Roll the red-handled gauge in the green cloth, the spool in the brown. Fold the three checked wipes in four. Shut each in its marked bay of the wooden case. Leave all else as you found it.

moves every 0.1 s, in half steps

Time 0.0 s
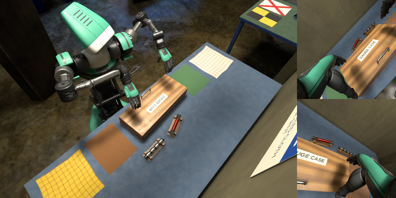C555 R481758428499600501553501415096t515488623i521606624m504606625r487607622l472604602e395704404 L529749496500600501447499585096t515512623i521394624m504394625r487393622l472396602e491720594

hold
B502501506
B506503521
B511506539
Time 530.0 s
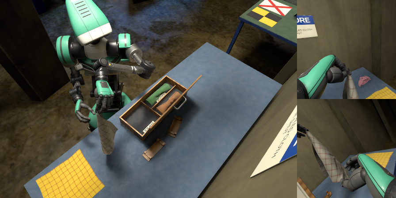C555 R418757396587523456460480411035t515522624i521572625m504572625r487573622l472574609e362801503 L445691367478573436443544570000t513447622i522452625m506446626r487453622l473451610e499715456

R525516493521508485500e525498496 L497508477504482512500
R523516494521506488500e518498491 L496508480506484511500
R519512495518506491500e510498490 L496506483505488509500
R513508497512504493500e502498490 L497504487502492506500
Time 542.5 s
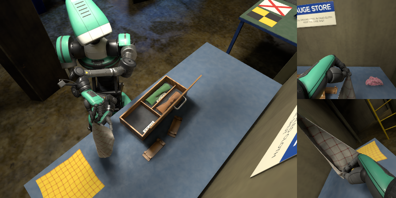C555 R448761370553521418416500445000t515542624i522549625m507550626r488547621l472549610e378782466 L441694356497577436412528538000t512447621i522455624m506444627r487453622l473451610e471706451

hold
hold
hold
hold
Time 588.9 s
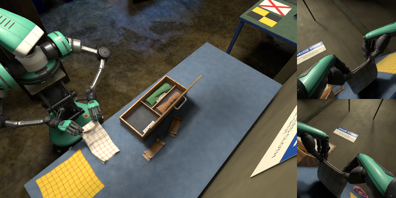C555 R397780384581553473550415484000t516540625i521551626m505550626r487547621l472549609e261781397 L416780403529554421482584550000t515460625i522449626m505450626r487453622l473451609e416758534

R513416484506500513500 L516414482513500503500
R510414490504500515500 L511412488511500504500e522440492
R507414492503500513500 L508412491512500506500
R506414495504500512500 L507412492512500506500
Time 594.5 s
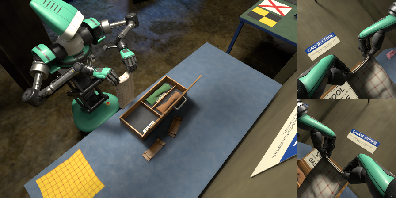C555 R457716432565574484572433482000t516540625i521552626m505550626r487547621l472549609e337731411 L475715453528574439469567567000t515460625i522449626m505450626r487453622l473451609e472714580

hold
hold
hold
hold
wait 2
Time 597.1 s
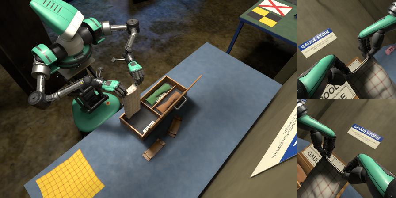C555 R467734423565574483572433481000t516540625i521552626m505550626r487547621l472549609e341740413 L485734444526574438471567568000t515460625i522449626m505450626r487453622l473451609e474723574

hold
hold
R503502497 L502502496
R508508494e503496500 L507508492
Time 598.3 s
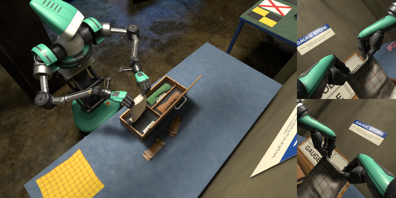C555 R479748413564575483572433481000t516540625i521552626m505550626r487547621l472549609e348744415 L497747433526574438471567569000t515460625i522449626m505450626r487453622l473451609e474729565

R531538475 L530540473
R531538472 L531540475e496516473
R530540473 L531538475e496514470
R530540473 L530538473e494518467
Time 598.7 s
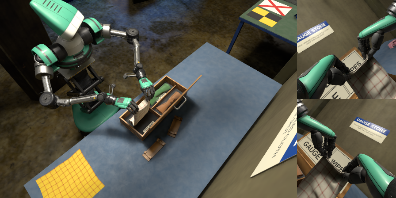C555 R486757407565574483572433481000t516540625i521552626m505550626r487547621l472549609e353747417 L503756427526574438471567569000t515460625i522449626m505450626r487453622l473451609e473733558

R530540473 L528542475e492522465
R531538475 L528538475
R527542476 L528542475
R527542476 L528542475
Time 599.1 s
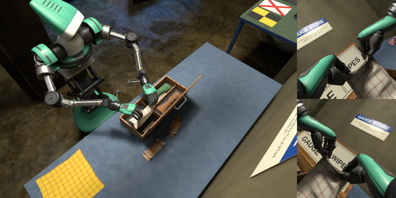C555 R492765402565574483572433481000t516540625i521552626m505550626r487547621l472549609e359749420 L510764422526574438471567569000t515460625i522449626m505450626r487453622l473451609e471737551

R527542476 L527544476
R528542477 L525542477
R523538481 L522540480
R519532482 L517534483
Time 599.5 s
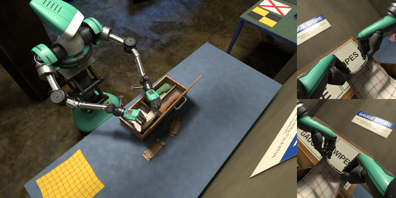C555 R497774397565574483572433481000t516540625i521552626m505550626r487547621l472549609e365750424 L515773417526574438471567569000t515460625i522448626m505450626r487453622l473451609e468741543

R513524487 L512524490
R507514492 L508512494
R503506497 L505504496
hold
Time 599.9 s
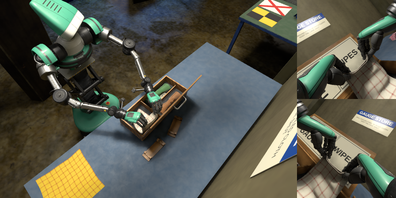C555 R499777396565574483572433481000t516540625i521552626m505550626r487547621l472549609e368750426 L516776416526574438471567568000t515460625i522448626m505450626r487453622l473451609e466743539

L500500500
hold
hold
hold
R497500503500500503500 L497500503501500502500
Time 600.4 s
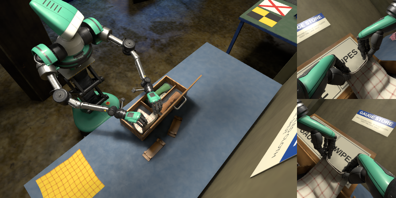C555 R499777396565574483572433481000t516540625i521552626m505550626r487547621l472549609e368750426 L516776416526574438471567568000t515460625i522448626m505450626r487453622l473451609e466743539

R495504507501498504500 L494502505504502502500
R490508510502496509500 L488508510508502504500
R486512514502494512500 L483512514511504504500
R481518518503492516500 L477518516515504506500
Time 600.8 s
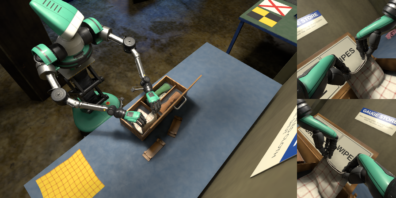C555 R496779398560579485576438482000t516540625i521552626m505550626r487547621l472549609e367746424 L514778418523578442471562573000t515460625i522448626m505450626r487453622l473451609e467739540

R479524522504492517500 L475522520518504506500
R478526523505492519500e497440487 L474526521518504506500
R476530524504490520500e502436490 L472528523518504506500
R475530523504490520500e502436496 L472530523519506508500
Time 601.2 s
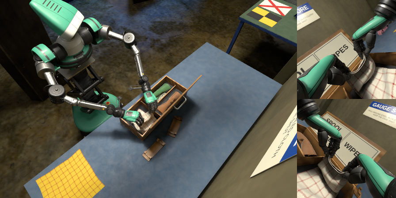C555 R491785403550586491585449486000t516541625i521552626m505550626r487547621l472549609e366736421 L508785423518586452470551581000t515460625i522448626m505450626r487453622l473451609e469731542

R473534527504492520500e508442501 L472532523521506506500
R472534525504492520500e511448504 L472532523519506505500
R470536524504492520500 L468536524519506505500
R472536525502494519500 L470538524518504506500
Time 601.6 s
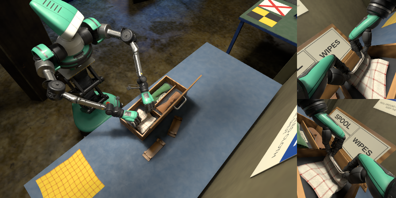C555 R485793408538592496592462490000t516541625i521552626m505550626r487547621l472549609e368727422 L502792428512592463472539588000t515460625i522448626m505450626r487453622l473451609e468721539

R475536526502498519500e492506496 L472536523518502506500
R476534524501500517500 L474534521517500505500
R479530522501500514500 L478528518514500504500
R484522515502500512500 L483522514511500504500
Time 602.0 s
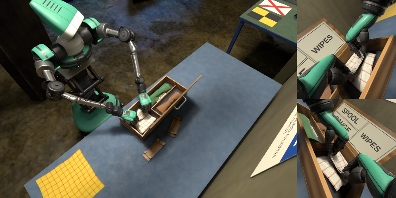C555 R481800413528596497595472490000t516541625i521552626m505550626r487547621l472549609e367727421 L497799432508596473471528591000t515460625i522448626m505450626r487453622l473451609e465716536

R490514510 L491514508507500502500
L495506504
R498502501
L498498501
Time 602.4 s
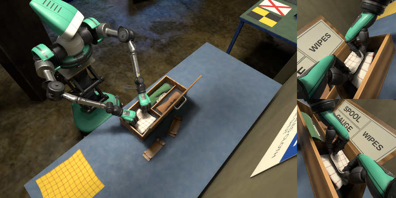C555 R480801413526596497596474489000t516541625i522552626m505550626r487547621l472549609e367728421 L496801433508596475470526592000t515460625i522448626m505450626r487453622l473451609e464715534

hold
hold
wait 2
R497500503t504538478i497476488m500488493r500501500 L498500501t505462478i496524488m500511493r500499500l500499500
R495500504t502523488i499489495m499497496r500507501l499506501 L495500504t503477489i498511495m500503497r500493501l499494501
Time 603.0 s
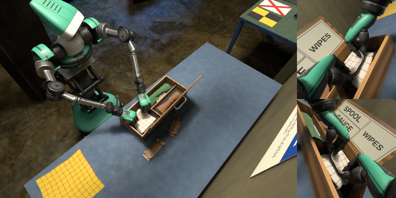C555 R479801414526596497596474489000t516541625i522553626m505550626r487548621l472549609e367728421 L496801433508596475471526592000t515460625i522448626m504450626r487452622l473451609e464714534

R495500504t500500497i499504498m499510499r500514501l499514501 L494502505t501500498i499493500m500490500r499486501l499488501
R495500504t499487500i499512499m499514500r500516500l500515500 Lt500512500i499487500m501488500r500485501l500483500
R495500504501500502500t499485500i499513499m500515500r500512500 L495500504t500515500i499483500m500485500r501491499l500486500
R495500504t499485502i499511500m500509501l501507500 L495500504t500514501i500489499m500490500r501493499l500492499
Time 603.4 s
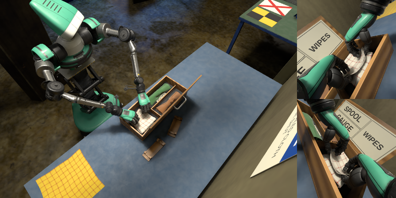C555 R479802414526597497596474489019t515530624i521564625m504565625r487564622l472564609e366727421 L495801434508596475471526592020t515470624i521434626m504436625r487438622l472433610e465715536

R495500504t499494500i500504500m500503500r500503500l501504500 L495502504t500505500i500497499m500496500
R497500505t500499500 L497502505i500502499
R497500505t500501500i500499500m500499500 L495500504
Rt500501500 L495500504
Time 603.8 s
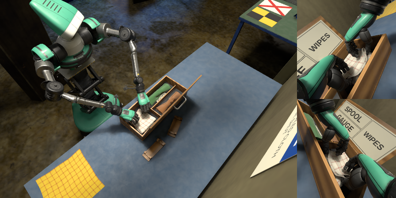C555 R478802415526597497596474489023t515527624i521566625m504566625r487566622l473568609e365727420 L494801435508596475471526592023t515472624i521434625m504434625r488434621l472432609e466716538

R497500503
R498500501
hold
hold
R497496503 L497496503503500500500
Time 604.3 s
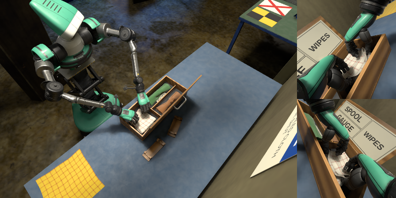C555 R478802415526597497596474489023t515528624i521566625m504565625r487566622l473568609e365727420 L494801435508596475471526592023t515472624i521434625m504434625r488434621l472432609e466716538

R495492504500500503500 L495492504504500502500
R494488505499500506500 L491488505506500501500
R492486506501500507500 L492486506506500501500
R492484509501500507500 L492484506507500502500
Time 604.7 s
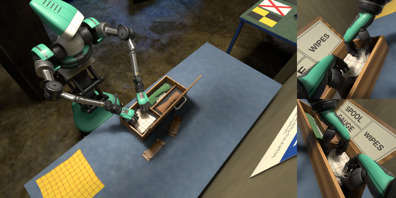C555 R476800416523597498597477489023t515528624i521566625m504565625r487566622l473568609e365725420 L492800436507597478470523593023t515472624i521434625m504434625r488434621l472432609e464710535

R490478510501500507500e497476500 L492476509507500502500e490472500
R486468514500500510500e496468498 L484468513510500502500
R486458514500500510500e492466499 L484458515511500504500
R488452510502500509500 L484452513511500504500e517496537
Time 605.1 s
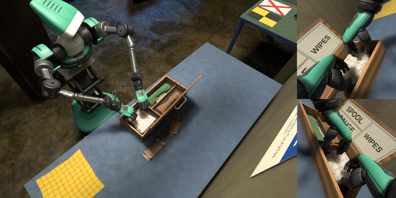C555 R474794419517599498598483489023t515528624i521566625m504565625r487566622l473568609e364720420 L490793438506598483470518594023t515472624i521434625m504434625r488434621l472432609e463705538

R491454505502504506500 L491456508508498504500e519506539
R496454501500506503500 L497454503504496502500e513502528
R496454498498508501500 L501454502500494500500e510498528
R495452497500508500500 L504452502500494500500e508498522
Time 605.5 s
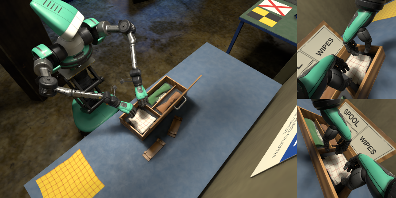C555 R472785419514599498598486486023t515528624i521566625m504565625r487566622l473568609e362714420 L489784439505599487467514593023t515472624i521434625m504434625r488434621l472432609e466705544

R496452495500508500500 L505454503500494500500e508500522
R497458497501508502500 L505460503500496500500e509506524
R500466497500506500500 L505466503500496500500e507504518
R499480498500504500500 L504480502
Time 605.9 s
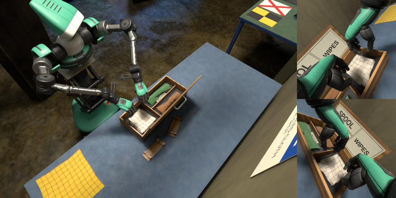C555 R472776418514599497597486480023t515528624i521566625m504565625r487566622l473568609e360710420 L490776440505599487464514592023t515472624i521434625m504434625r488434621l472432609e467706548

R500486497 L503486500500498500500
hold
hold
hold
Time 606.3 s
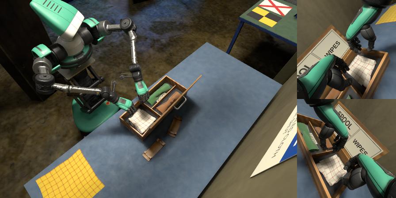C555 R472775418514599497597486480023t515528624i521566625m504565625r487566622l473568609e360709420 L491774440505599487463514592023t515472624i521434625m504434625r488434621l472432609e467705549

hold
R501504502501502504500 L500498503
R503508500502504506500 L502496506497500500500
R507516499504504512500 L504494512496502498500
R512522498505506519500 L505494516494502499500e510508528
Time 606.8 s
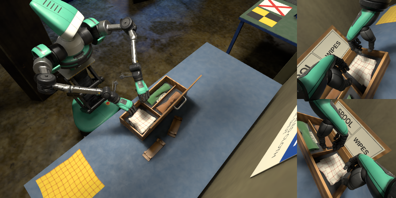C555 R472777418509600498597491477023t515528624i521566625m504565625r487566622l473568609e362710421 L491774441506599486464515592023t515472624i521434625m504434625r488434621l472432609e468705550

R516528500506510523500 L506492521493502498500e511508532
R517532499509512527500 L509490524493502498500e510508535
R516536497508510529500 L507490525493502498500e509506537
R516534497507510528500 L508488522493502498500
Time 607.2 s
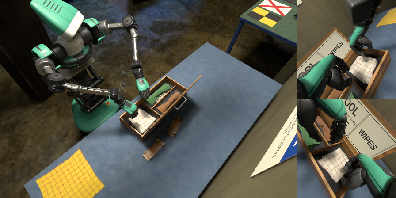C555 R475783417490599504595510471023t515528624i521566625m504565625r487566622l473568609e374715427 L493772445507598481465521591023t515472624i521434625m504434625r488434621l472432609e470707557

R514534499507510528500 L506490523492502496500
R511536501507510525500 L506490523492502496500
R508538501504506515500 L507490525493502498500
R507540499 L508490522492502499500
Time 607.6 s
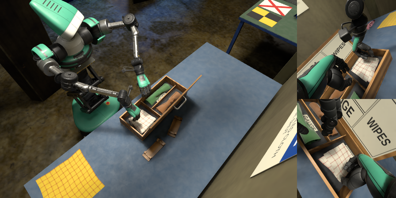C555 R477791418474596510590527466023t515528624i521566625m504565625r487566622l473568609e385724437 L494770450509596475467526591023t515472624i521434625m504434625r488434621l472432609e471707564

R503540497 L508490522493502498500
R502538499 L506488523492502496500
R500536500 L505488522493502498500
R500530500 L505492519493502498500
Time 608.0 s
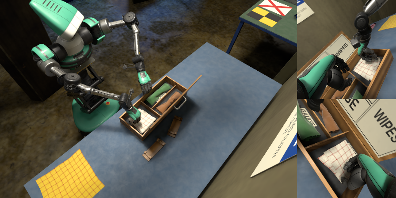C555 R477799417474596510590527466023t515528624i521566625m504565625r487566622l473568609e387729439 L496767454511595470469532589023t515472624i521434625m504434625r488434621l472432609e471708571

R500524500 L504494512
R500514500 L502498509
L500498503
L498500501500500500500
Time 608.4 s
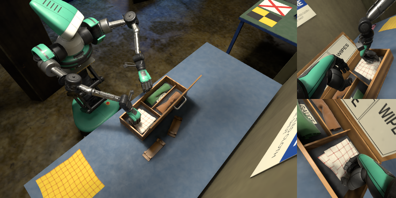C555 R477802418474596510590527466023t515528624i521566625m504565625r487566622l473568609e387731439 L496767456511594468469534589023t515472624i521434625m504434625r488434621l472432609e471709574

hold
L500500500
R500500500
R500504500
R500506500
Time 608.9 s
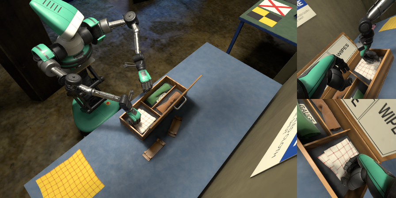C555 R477803417475596510590527466023t515528624i521566625m504565625r487566622l473568609e387731440 L496767456511594468469534589023t515472624i521434625m504434625r488434621l472432609e471709574

R500508500
R500508500
R498508501
R500506500
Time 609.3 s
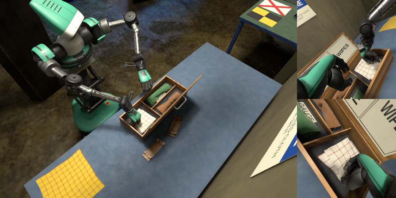C555 R477805417475596510590527466023t515528624i521566625m504565625r487566622l473568609e388732440 L496767456511594468469534589023t515472624i521434625m504434625r488434621l472432609e471709574

R500506500
R500506500
R498506501
hold
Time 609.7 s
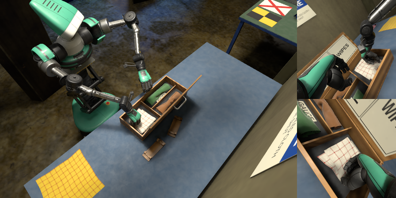C555 R477806417475596510590527466022t515528624i521565625m504565625r487566622l473568609e388733440 L496767456511594468469534589023t515472624i521434625m504434625r488434621l472432609e471709574

Ri501500501
R500500500
hold
hold
Ri500502500
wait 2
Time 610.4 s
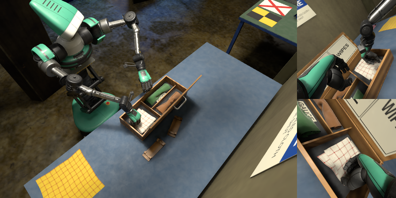C555 R478805417475596509590527466022t515528624i521565625m504565625r487566622l473568609e388733440 L496767456511594468469534589023t515472624i521434625m504434625r488434621l472432609e471709574

R498492501t500496500i500506500m500504500r500504500l500504500 L497500500500498500500t500503500i500497500m500496500r500496500l501496500
R498478501i500507500 L496500501503496500500
R500456500 L492502499505494503500
R499436498i500501500 L486504499507490505500l500499500
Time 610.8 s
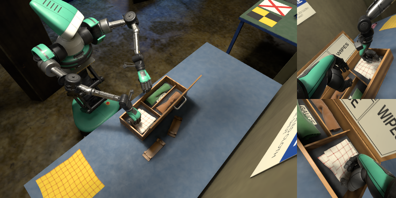C555 R478800417475596509590527466031t515524624i521571625m504569625r487570622l473571609e387731439 L495767456511595470466531589029t515475624i521431625m504431625r488430621l473429609e471709573

R487422500499502498500i500499500 L482506499508488504500
R474418500497502493500i500498500 L482506499511486504500
R459428500492504483500e423420436 L482506499511486504500
R448442499490506475500 L480506498509484505500
